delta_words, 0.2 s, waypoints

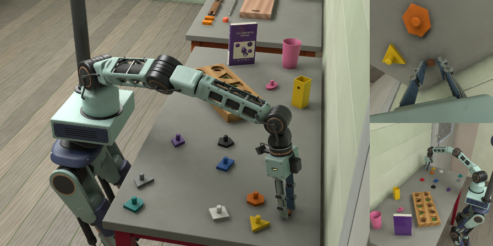R 304 1015 1212, 17 98 -13, 58 0 81, 37. Base. Camera 1949, 0 52 86, 100 -1 0

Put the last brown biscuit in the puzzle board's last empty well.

R up 1 tipaway 0 close 18 B500500500
